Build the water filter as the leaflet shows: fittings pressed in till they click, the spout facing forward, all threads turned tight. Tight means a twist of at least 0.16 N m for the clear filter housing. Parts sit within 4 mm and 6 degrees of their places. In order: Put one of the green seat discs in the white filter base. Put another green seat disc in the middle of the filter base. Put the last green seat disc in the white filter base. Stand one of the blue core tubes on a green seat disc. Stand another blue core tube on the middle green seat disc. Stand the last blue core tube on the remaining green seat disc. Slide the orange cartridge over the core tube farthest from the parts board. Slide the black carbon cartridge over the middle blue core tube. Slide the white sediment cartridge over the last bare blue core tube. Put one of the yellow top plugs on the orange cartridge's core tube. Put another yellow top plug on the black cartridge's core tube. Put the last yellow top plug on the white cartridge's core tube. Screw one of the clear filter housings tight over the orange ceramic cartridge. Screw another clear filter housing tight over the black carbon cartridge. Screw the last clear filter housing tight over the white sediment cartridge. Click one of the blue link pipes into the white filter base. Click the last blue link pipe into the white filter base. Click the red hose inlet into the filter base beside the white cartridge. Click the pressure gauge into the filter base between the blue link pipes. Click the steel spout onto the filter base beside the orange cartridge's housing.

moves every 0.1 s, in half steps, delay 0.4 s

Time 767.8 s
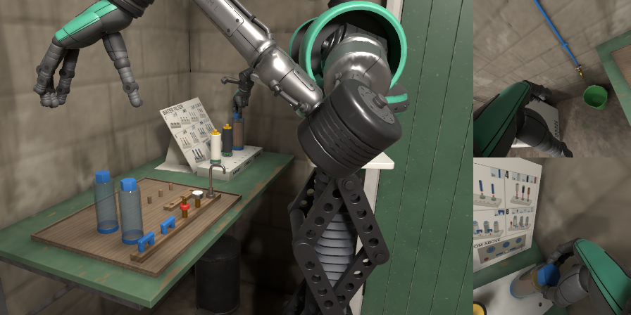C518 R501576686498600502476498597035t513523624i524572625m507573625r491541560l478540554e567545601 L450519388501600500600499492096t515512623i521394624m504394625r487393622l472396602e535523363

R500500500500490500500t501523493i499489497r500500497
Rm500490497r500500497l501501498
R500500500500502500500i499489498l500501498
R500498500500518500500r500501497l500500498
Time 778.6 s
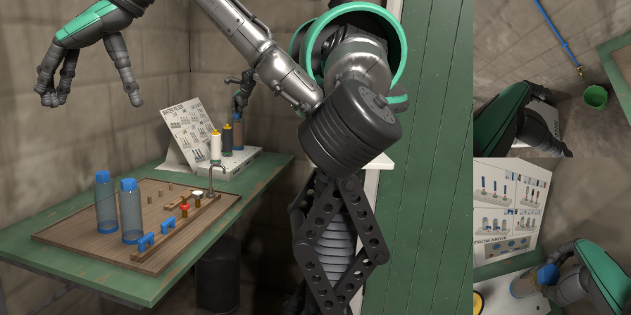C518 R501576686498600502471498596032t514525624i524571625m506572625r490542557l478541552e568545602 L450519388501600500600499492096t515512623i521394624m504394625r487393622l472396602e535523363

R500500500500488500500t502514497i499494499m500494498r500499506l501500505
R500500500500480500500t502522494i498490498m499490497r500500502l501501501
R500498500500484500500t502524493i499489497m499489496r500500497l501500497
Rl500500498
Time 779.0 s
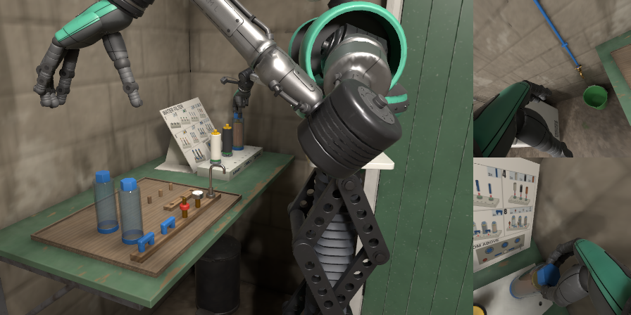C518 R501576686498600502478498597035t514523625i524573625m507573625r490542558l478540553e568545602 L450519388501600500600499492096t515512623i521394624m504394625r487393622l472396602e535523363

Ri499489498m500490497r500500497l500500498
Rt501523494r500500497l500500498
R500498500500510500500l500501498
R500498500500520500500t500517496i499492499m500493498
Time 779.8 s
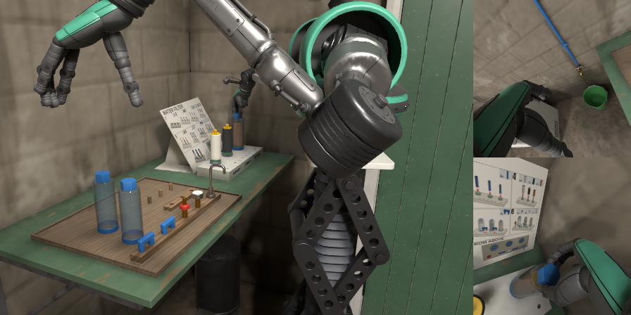C518 R501576686498600502472498596032t514525624i524572625m506572625r491540558l479540553e568545602 L450519388501600500600499492096t515512623i521394624m504394625r487393622l472396602e535523363

R502500501500484500500t502515497i499494499m500495499r499500504l500500504
R500500500500472500500t503522494i499490498m500490497r500501501l500501500
R500500500500476500500t502524493i499488497m500489496r500500497l501501497
Rm500490497r500500497
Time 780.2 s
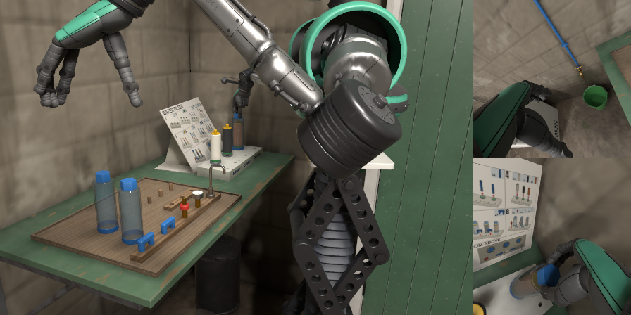C518 R501576686498600502475498597036t514522625i524573625m506573625r491540560l479540554e568545602 L450519388501600500600499492096t515512623i521394624m504394625r487393622l472396602e535523363

Rr500500497l501501498
R500498500500504500500i499489498l500501498
R500498500500518500500t501523493r500501497l500500498
R500498500500532500500t501517496i499492499m499493498l500500499
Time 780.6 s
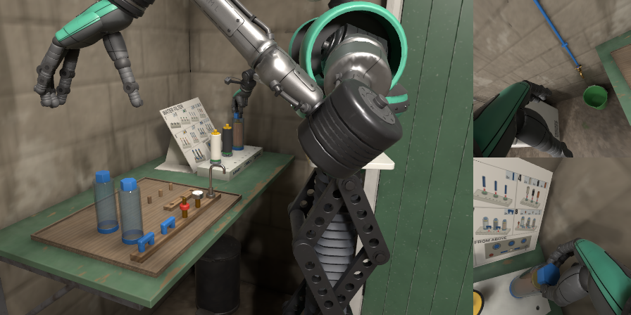C518 R501576686499600502461498592032t515525624i524572625m507571625r490541562l479540556e569544602 L450519388501600500600499492096t515512623i521394624m504394625r487393622l472396602e535523363

R500498500500524500500t501506499i500497499m500497499r500500501l500500501
R500500500500508500500t501499500i500501500m500500499
R500500500t501499500i500502500m500501500
R500500500500496500500t501505499i499498500m499498500r500499506l501498505
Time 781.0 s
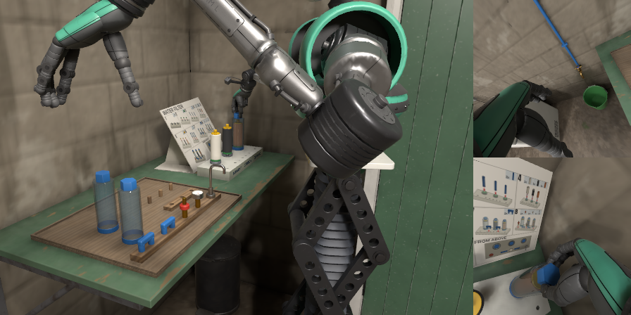C518 R501576686498600502469498595032t514525624i524571625m507572625r490541559l479541553e568545602 L450519388501600500600499492096t515512623i521394624m504394625r487393622l472396602e535523363

R500500500500482500500t502514497i499494499m499494499r500499504l501499503
R500500500500472500500t502522495i499490498m499490498r500501500l501500500
R500500500500478500500t502524494i499488498m500490497r500500497
R500498500500490500500r500500497
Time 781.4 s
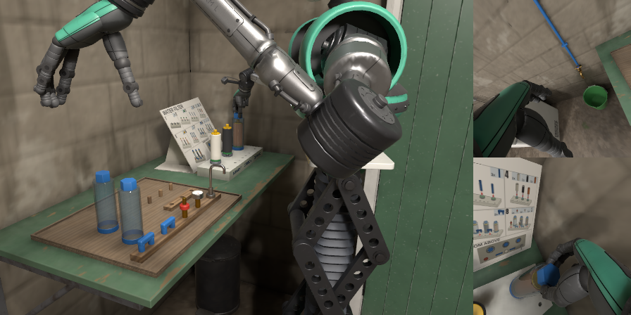C518 R501576686498600502475498597036t514522625i524573625m507573625r490541560l478541555e568545602 L450519388501600500600499492096t515512623i521394624m504394625r487393622l472396602e535523363

Rt501522494r500500497l500500498
R499500502500502500500i499488497l500500498
R500500500500518500500t500522493r500500497l500500498
R500500500500532500500t500517496i499492498m500493498r500500498
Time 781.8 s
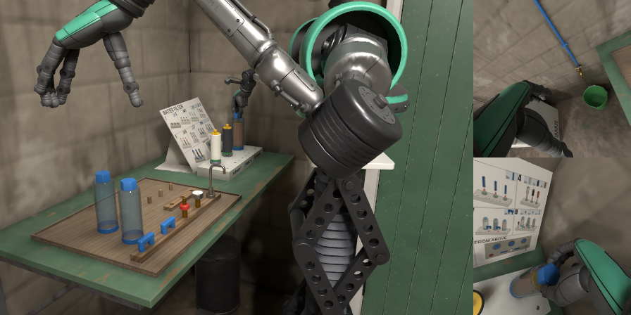C518 R501576686499600502462498592032t515525624i524572626m506571625r490541562l479540556e569545602 L450519388501600500600499492096t515512623i521394624m504394625r487393622l472396602e535523363

R499500502500524500500t501506499i499497500m500497499r500500501l500500501
Rt502499500i500501500m499500500
R502500501500500500500t502499500i500502500m500501500
R502500501500496500500t502506499i500497499m500498499r500500506l500499505
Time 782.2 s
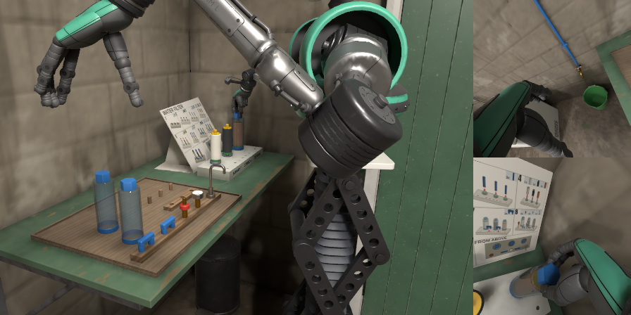C518 R501576686498600502466498594032t514525625i524571626m507571625r490541559l479540554e569545601 L450519388501600500600499492096t515512623i521394624m504394625r487393622l472396602e535523363

R500500500500482500500t501515497i499492499m500494498r500500504l501499503
R500500500500472500500t502523494i499489498m499490497r499501500l501500500
R500500500500478500500t501525493i499488497m499489497r499500497
R500500500500490500500r500500497
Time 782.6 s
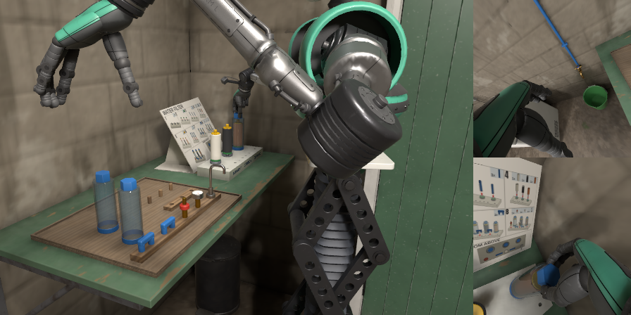C518 R501576686498600502475498597036t514522625i524573626m506573625r491541560l478540555e568545601 L450519388501600500600499492096t515512623i521394624m504394625r487393622l472396602e535523363

Rm500490497r500500497l500500498
R500500500500502500500l500500498
R500498500500518500500r500501497l500500498e499496502
R500498500500532500500t501518495i499491498m500493498
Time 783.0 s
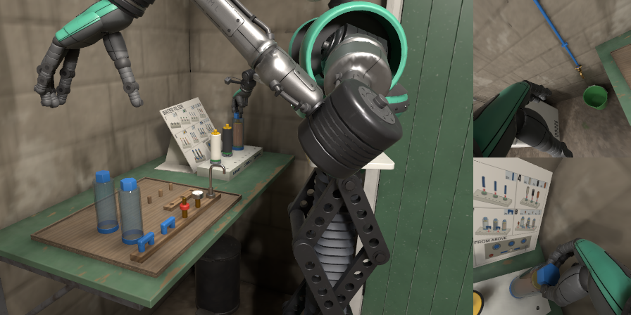C518 R501576686498600502462498592032t514524624i524571625m506571625r490541561l479540556e569545601 L450519388501600500600499492096t515512623i521394624m504394625r487393622l472396602e535523363

R500500500500524500500t501506499i499497499m500497499r500500501l500500501
Rt501499500i500501500m499500500
R500500500500500500500t501499500i500502500m499501500
R502500501500496500500t502505499i500499500m500498500r500499507l501499505
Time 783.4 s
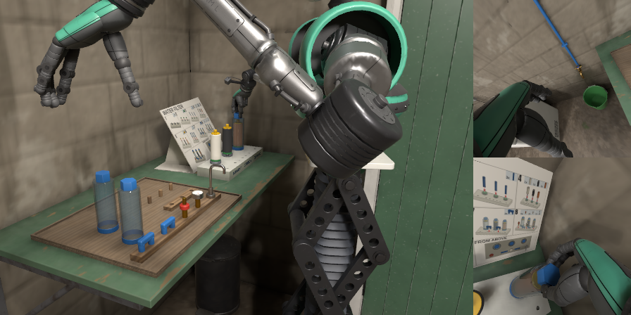C518 R501576686498600502466498594032t513524624i524571625m507571625r490541559l479540554e569545602 L450519388501600500600499492096t515512623i521394624m504394625r487393622l472396602e535523363

R502500501500482500500t503514497i499494499m500494498r500500504l501499503
R500498500500472500500t503522494i499490498m500490497r500501500l501500500
R500498500500478500500t502524494i499489498m499490497r500500497
R500498500500490500500t501523494r500500497
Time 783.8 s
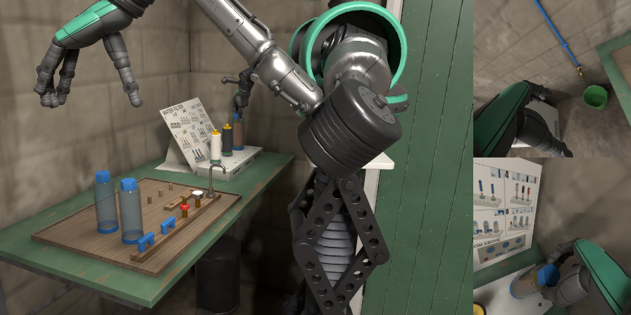C518 R501576686498600502475498597035t513522625i524572625m506573625r490541560l478540555e568544602 L450519388501600500600499492096t515512623i521394624m504394625r487393622l472396602e535523363

Rr500500497l500500498
R500498500500502500500t500522494m500490497l500500498
R500498500500518500500r500500497l500501498
R500500500500532500500t500517496i499492498m500492498
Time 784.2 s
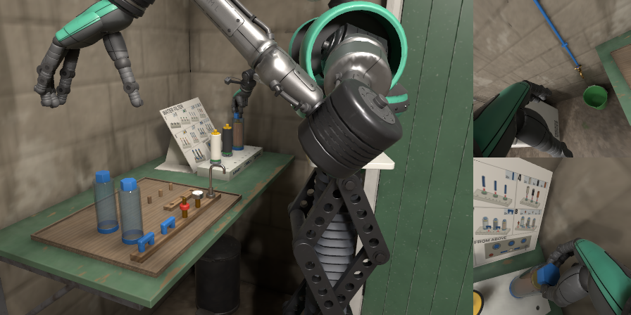C518 R501577686499600501461498592032t515524624i524571625m506571625r490541562l479540556e570544602 L450519388501600500600499492096t515512623i521394624m504394625r487393622l472396602e535523363

R500500500500524500500t501506499i499498499m500497499r500500501l500500501
Rt502500500i500501500m499500500
R500500500500500500500t502499500i500502500m499501500
R500500500500496500500t502505499i500499500m500498500r500500506l500499505
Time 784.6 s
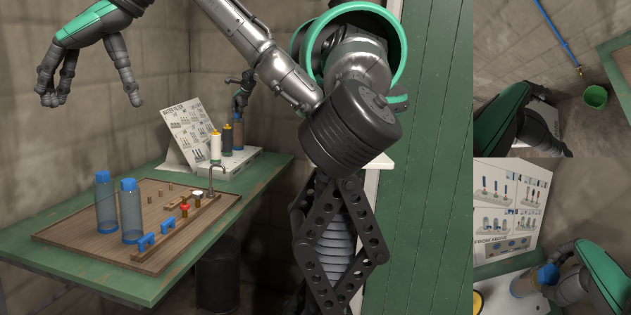C518 R501576686498600502469498595032t513524624i524571625m506572625r490541559l479540553e568545602 L450519388501600500600499492096t515512623i521394624m504394625r487393622l472396602e535523363

R500500500500482500500t502514497i499494499m500494498r500500504l501500503
R500498500500472500500t503522494i499490498m500490497r499501500l501500500
R500498500500478500500t502524494i499489498m500489497r499500497
R500498500500490500500m500490497r500500497
